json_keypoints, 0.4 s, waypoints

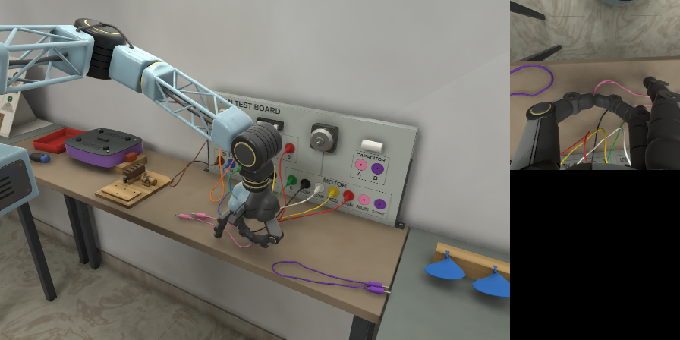R 528 -348 28, 14 5 -99, 23 97 8, 0, tips 0 -12 159, 30 92 177, 0 6 162, -30 92 177. Camera -171 -590 601, 84 29 -45, 34 -94 2
{"arm": {"points": [511.0, -354.1, 147.1, 525.9, -357.8, 27.6, 530.6, -338.4, 29.3], "thumb": [0.0, -12.0, 158.9], "index": [30.3, 92.2, 177.4], "middle": [0.0, 5.6, 162.2], "ring": [-30.3, 92.5, 177.1]}}

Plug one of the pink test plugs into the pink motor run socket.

{"arm": {"points": [508.8, -367.6, 131.5, 523.7, -373.1, 12.0, 529.0, -350.9, 13.8], "thumb": [0.0, -20.2, 156.9], "index": [30.3, 105.5, 171.2], "middle": [0.0, 14.6, 158.3], "ring": [-30.3, 109.8, 168.4]}}
